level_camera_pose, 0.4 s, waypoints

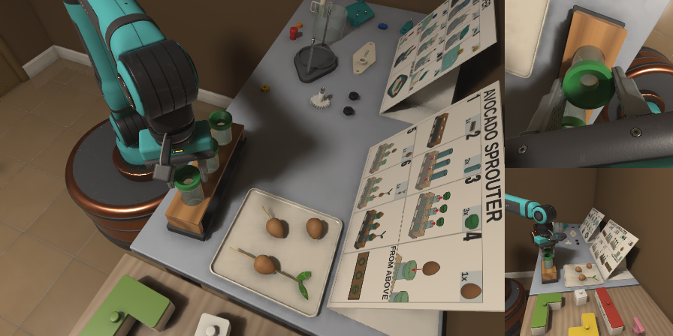R -119 478 331, 0 100 0, -97 0 -23, 51. Camera 1474, 1 80 60, 100 -1 0
R470619333500600500403500477051

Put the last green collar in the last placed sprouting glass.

R470622333500600500403500477066
